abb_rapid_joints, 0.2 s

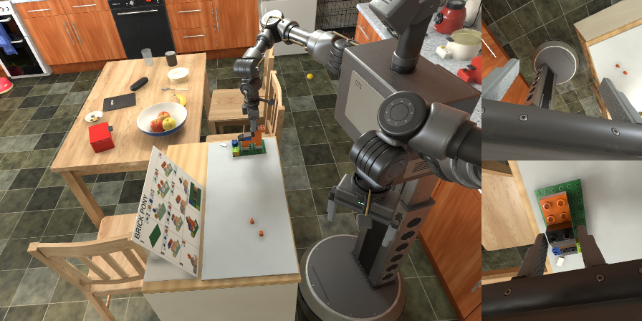R joints 95 75 -117 121 -70 -11 146, 356 -469 145, 0 -1 -100, 19 98 -1, 41. L joints 153 51 -121 135 -80 42 -154, 350 339 463, 0 0 -100, 64 -77 0, 110. Torso joints 879. Base. Camera 656 679 1078, -14 -71 -69, -96 27 -8
T_ROB_R: MoveAbsJ [95.3,74.6,-117.2,121.3,-70.4,-10.6,145.7], vmax, fine, tool0;
T_ROB_R: g_MoveTo 40.8;
T_ROB_L: MoveAbsJ [153.5,51.2,-120.7,134.6,-80.0,41.5,-154.0], vmax, fine, tool0;
T_ROB_L: g_MoveTo 110.0;
Set_torso [879.5];
Set_base [0.0,0.0,0.0];

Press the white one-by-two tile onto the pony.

T_ROB_R: MoveAbsJ [95.3,74.7,-117.2,121.3,-70.3,-10.6,145.6], vmax, fine, tool0;
T_ROB_L: MoveAbsJ [153.4,51.1,-120.7,134.6,-79.9,41.5,-153.8], vmax, fine, tool0;
